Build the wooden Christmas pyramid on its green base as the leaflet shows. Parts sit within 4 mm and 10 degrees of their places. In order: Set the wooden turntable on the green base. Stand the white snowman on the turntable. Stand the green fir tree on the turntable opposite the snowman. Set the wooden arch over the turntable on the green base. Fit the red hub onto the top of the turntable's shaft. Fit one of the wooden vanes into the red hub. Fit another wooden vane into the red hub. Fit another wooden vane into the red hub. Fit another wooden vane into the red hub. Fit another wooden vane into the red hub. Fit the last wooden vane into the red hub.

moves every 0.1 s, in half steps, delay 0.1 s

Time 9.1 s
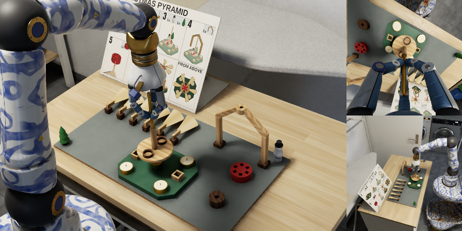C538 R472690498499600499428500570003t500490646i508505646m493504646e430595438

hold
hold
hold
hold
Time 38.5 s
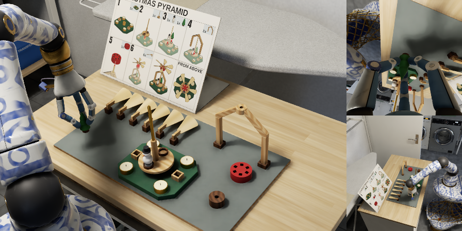C538 R426715526520594472583499556020t500482646i515509647m485509646e404615474

R607482470500546500500
R609486469500546500500
R609488469499546498500
R609490469499546498500
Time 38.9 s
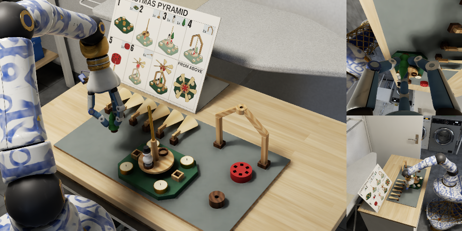C538 R448712520509594467597500525020t500482646i515509647m485509646e415614475

R607492465499546498500
R606496464500544500500
R594502463500534500500
R579508465499524498500e538516511
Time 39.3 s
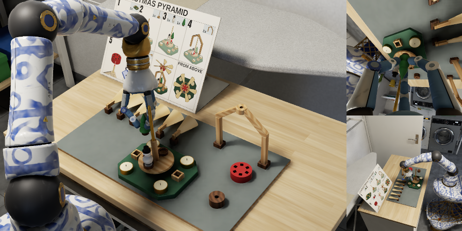C538 R470711512498594466600500493020t500482646i515509647m485509646e427616478

R549512473499512498500e521512509
R523514480
R508510489
hold
